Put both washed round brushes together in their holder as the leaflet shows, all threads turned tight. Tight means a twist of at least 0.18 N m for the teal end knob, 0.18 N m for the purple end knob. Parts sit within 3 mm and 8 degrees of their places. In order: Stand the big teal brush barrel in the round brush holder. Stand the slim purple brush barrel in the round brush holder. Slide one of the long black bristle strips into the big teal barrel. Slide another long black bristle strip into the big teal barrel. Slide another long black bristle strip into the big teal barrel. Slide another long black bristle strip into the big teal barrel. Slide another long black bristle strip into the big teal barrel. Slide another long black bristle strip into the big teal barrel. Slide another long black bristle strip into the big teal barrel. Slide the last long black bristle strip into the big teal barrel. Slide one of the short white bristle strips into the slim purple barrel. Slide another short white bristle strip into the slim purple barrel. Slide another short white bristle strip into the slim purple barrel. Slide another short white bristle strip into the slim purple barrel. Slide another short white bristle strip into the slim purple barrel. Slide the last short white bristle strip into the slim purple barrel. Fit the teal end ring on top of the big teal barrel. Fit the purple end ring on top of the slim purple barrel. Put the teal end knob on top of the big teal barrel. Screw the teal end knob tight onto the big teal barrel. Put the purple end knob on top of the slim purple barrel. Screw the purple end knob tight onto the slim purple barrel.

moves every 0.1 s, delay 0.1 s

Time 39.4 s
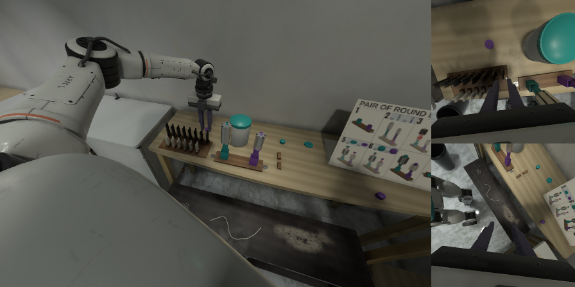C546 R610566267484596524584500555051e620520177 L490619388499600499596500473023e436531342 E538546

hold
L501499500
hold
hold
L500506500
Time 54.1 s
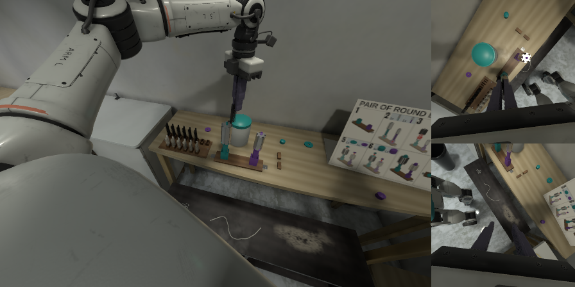C546 R610566267484596524584500555051e620520177 L521578372500600500549500413006e453514340 E538546

hold
hold
L500511499
L500522500
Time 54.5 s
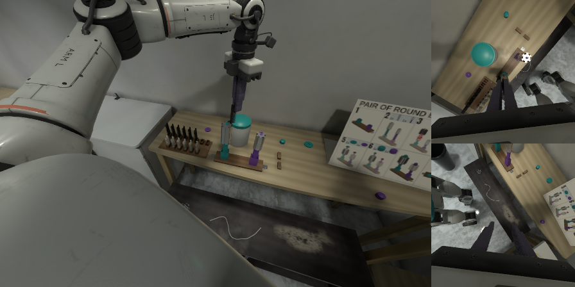C546 R610566267484596524584500555051e620520177 L521580372500600500549500413006e453514340 E538546

L500529500
L500531500
L500530500
L500526500
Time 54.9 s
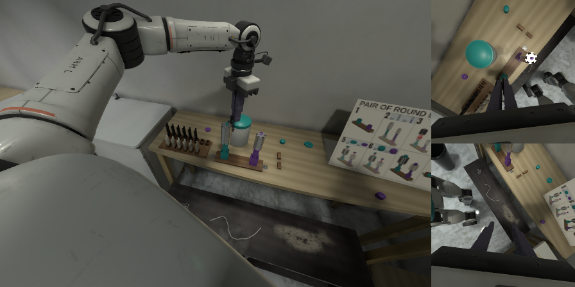C546 R610566267484596524584500555051e620520177 L521593372500600500549500413006e453520342 E538546

L500519500
L500513500
L500507500
hold
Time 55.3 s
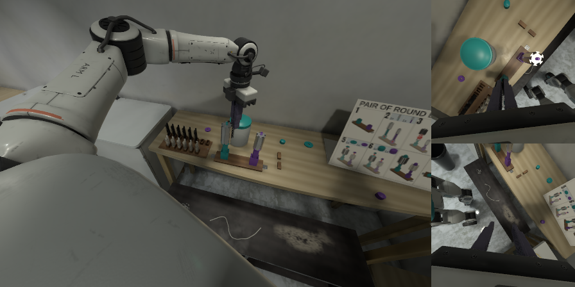C546 R610566267484596524584500555051e620520177 L521599372500600500549500413006e453522342 E538546

hold
L499501500500500500510
L500501500500500500509
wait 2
L500499500
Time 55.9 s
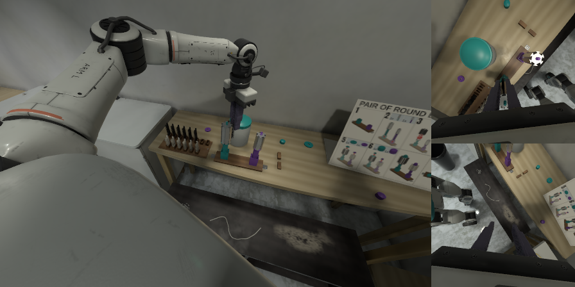C546 R610566267484596524584500555051e620520177 L521599372500600500549500413016e453522342 E538546

hold
L500494500
L500485501
L498474502500499500500
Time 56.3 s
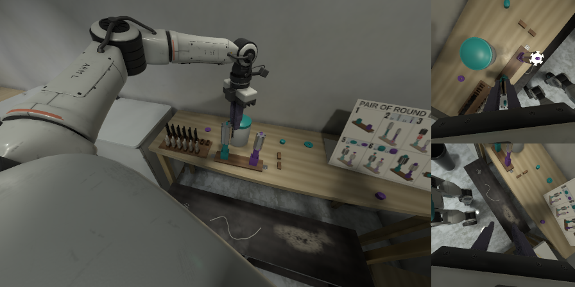C546 R610566267484596524584500555051e620520177 L521597372500600500549500413015e452521342 E538546

L494467502500498500500
L481471508500493500504
L464486516500486500500e473493497
L453502521500481500506
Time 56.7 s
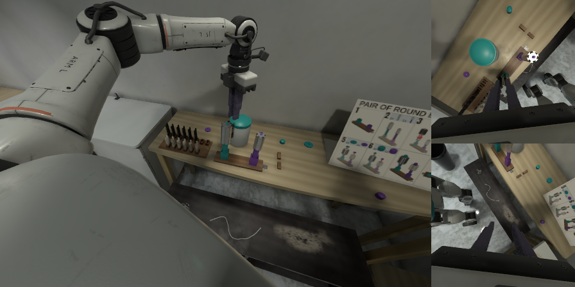C546 R610566267484596524584500555051e619520178 L515585375500600500556500417015e445517341 E538546

L451512522500479501500
L453521521500478501500
L457530519500479500500
L460536518500480500500
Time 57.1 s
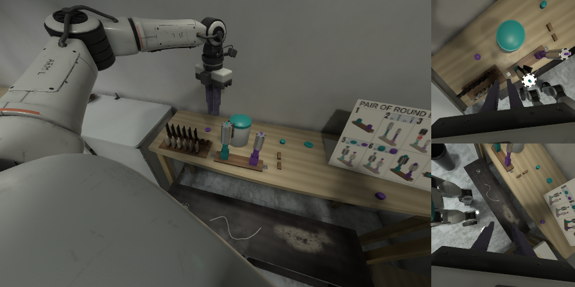C546 R610566267484596524584500555051e620520177 L494592384500600500579500439021e432522340 E538546

L462538518500479500500
L466538516500481500500
L472538512500484501500
L482534508500489501500e498508500
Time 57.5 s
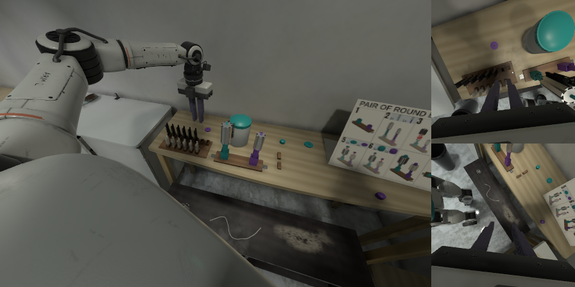C546 R610566267484596524584500555051e620520177 L479609391500600499593500464021e426529339 E538546

L492526504501494500500
L498515501501497500500
L499507500
hold
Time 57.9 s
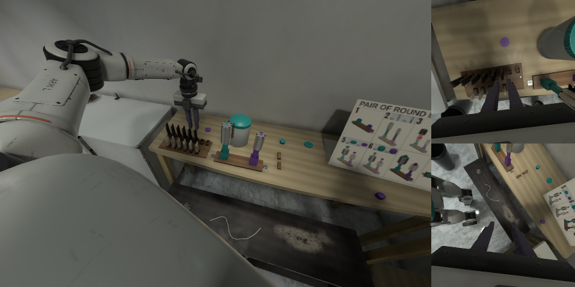C546 R610566267484596524584500555051e620520177 L475619393500600500596500473021e426531340 E538546

hold
hold
L500506501
L500513501
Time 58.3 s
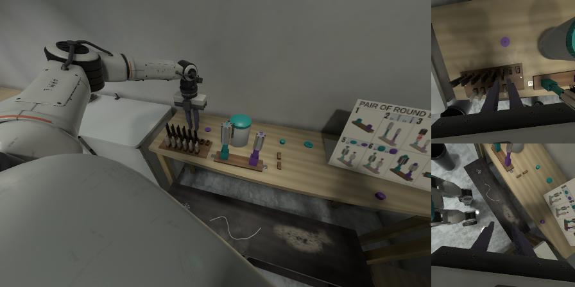C546 R610566267484596524584500555051e620520177 L475620393500600500596500473021e426531340 E538546

L500516500
L500516500
L500515500
L500512500
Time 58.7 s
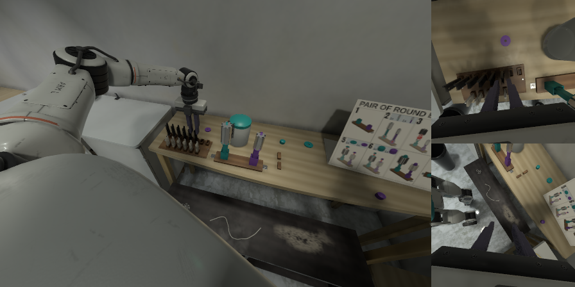C546 R610566267484596524584500555051e620520177 L475627393500600500596500473021e428534340 E538546

L500506500
L500502500
hold
L500500500500500500479
hold
L500500500
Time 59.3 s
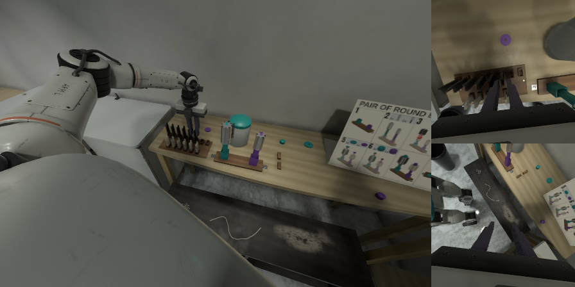C546 R610566267484596524584500555051e620520177 L475628393500600500596500473021e428535341 E538546

hold
hold
hold
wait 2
L500490500
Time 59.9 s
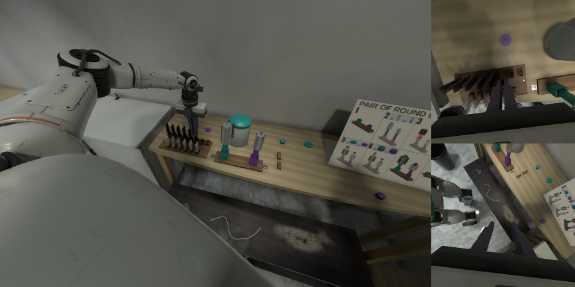C546 R610566267484596524584500555051e620520177 L475628393500600500596500473006e428535341 E538546

L500478500
L502466499500498500500
L505458497500494500500
L512454493500486500500
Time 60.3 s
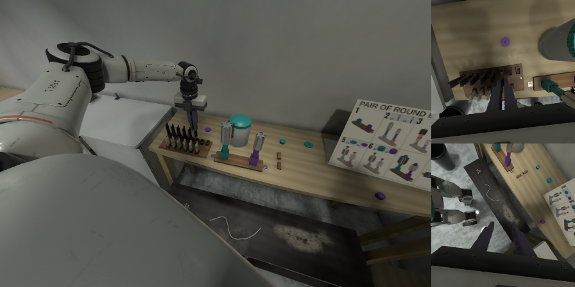C546 R610566267484596524584500555051e620520177 L476615392500600501597500477006e425530339 E538546

L519453488499478500500
L525453485499472500500e509477499
L528454483500468500500e513476500
L528454482500467500500
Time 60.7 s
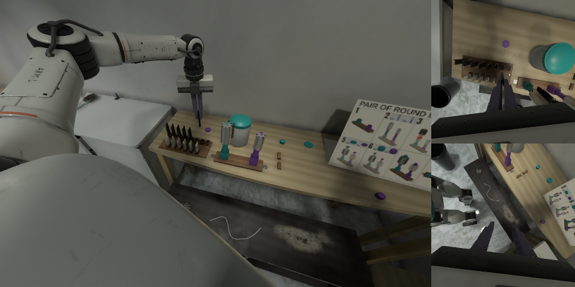C546 R610566267484596524584500555051e620520177 L486594386500600501599500517006e428521339 E538546

L529455482499466500500
L531457481499465500500
L534461480499465500500
L539472476499464500500
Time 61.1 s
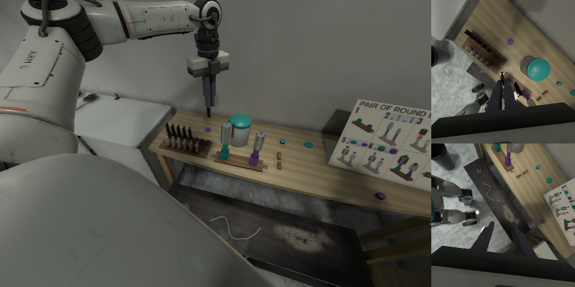C546 R610566267484596524584500555051e620520177 L500575378500600500577500564006e436512338 E538546

L544484473500464500500
L544495474500467500500e531485497
L540502476500472500500
L527509484499480499500
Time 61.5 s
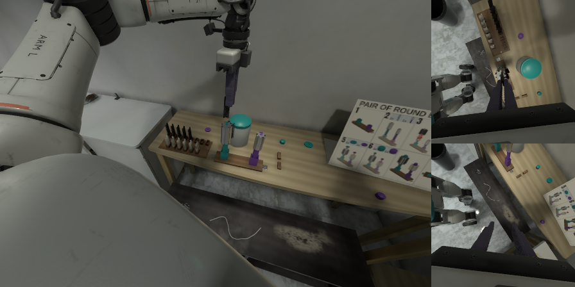C546 R610566267484596524584500555051e620520177 L518572367499600501538500593006e449506337 E538546

L514513492499488499500
L505509497500494499500
L501503499
hold
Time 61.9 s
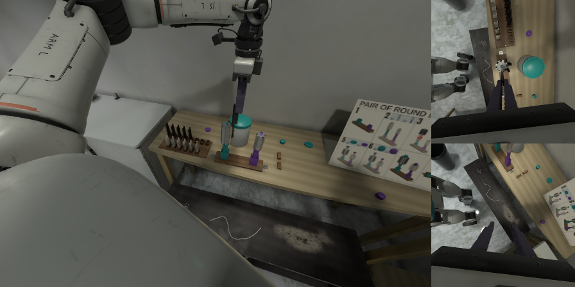C546 R610566267484596524584500555051e620520177 L522575364500600500527500596006e452506337 E538546

hold
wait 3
L500501501500499500500
L499502501500498500500
L499504500500498500500
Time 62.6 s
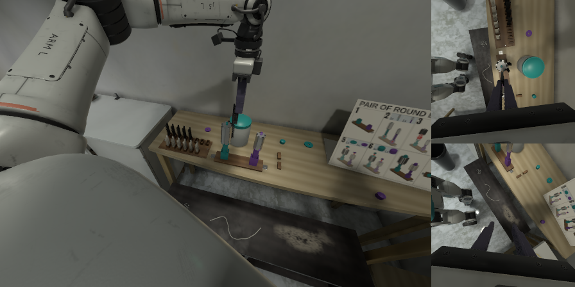C546 R610566267484596524584500555051e620520177 L522575365500600500526500597006e452506337 E538546

L500504500
L500504500
L500504500
L500505500
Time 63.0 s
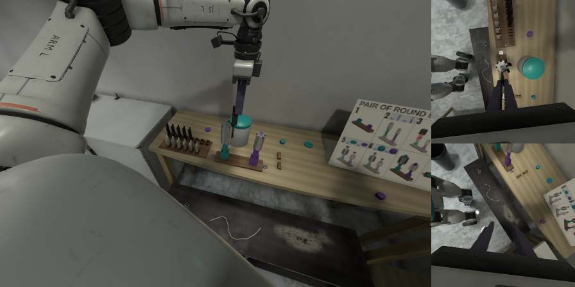C546 R610566267484596524584500555051e620520177 L522577364500600500525500597006e451507338 E538546

L500504500
hold
hold
hold
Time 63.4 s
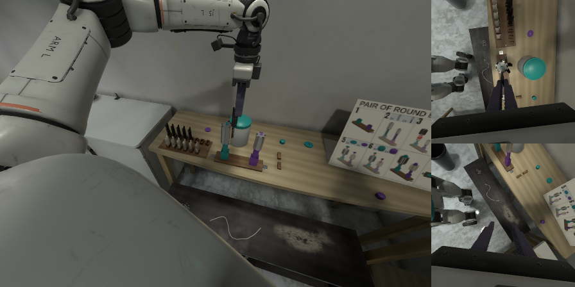C546 R610566267484596524584500555051e620520177 L522578364500600500525500597006e451508338 E538546

L500510500
L500521500
L500530501
L500532500
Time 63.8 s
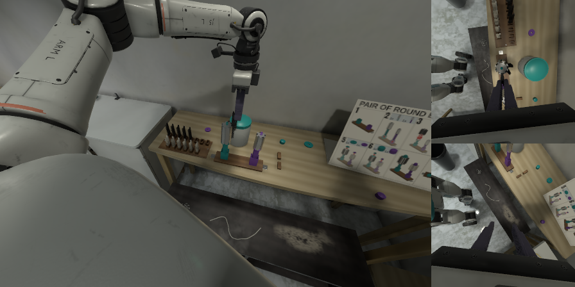C546 R610566267484596524584500555051e620520177 L522586365500600500525500597006e452511339 E538546

L500530500
L500525500
L500519500
L500513500
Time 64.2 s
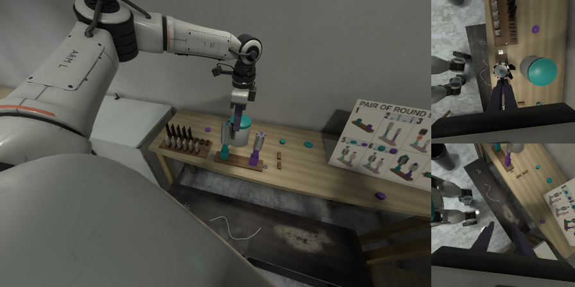C546 R610566267484596524584500555051e620520177 L522597365500600500525500597006e452515340 E538546

L500507500
L500502500
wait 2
L500500500500500500510
L500500500500500500509
hold
